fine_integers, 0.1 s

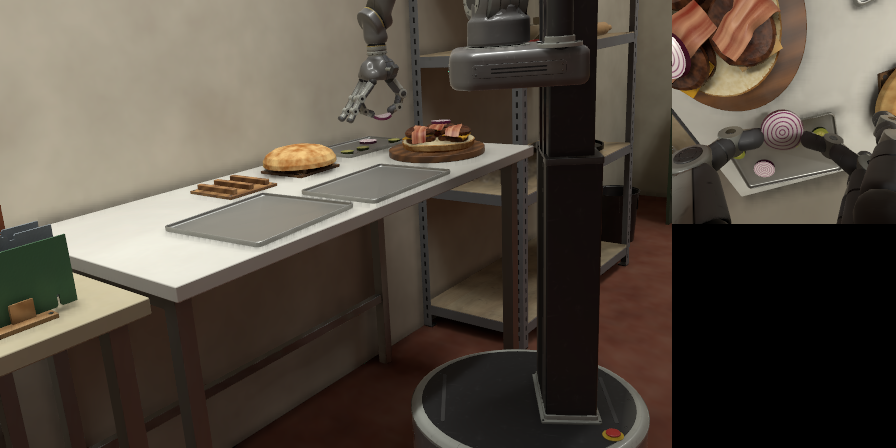R 384 -418 968, 0 -1 -100, 82 57 0, 44, tips 0 -37 158, 30 116 164, 0 31 160, -30 115 165. Base. Camera 135 1706 1252, 18 -94 -28, -98 -17 -8
38407,-41793,96776,14473,27845,-108,4442,0,-3665,15780,3034,11587,16362,0,3106,16000,-3034,11483,16530,0,0,0

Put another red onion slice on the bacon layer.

34045,-39424,97834,14639,27851,-45,4101,0,-3494,15757,3034,11591,16349,0,2846,15904,-3034,11962,16157,1,-1,0
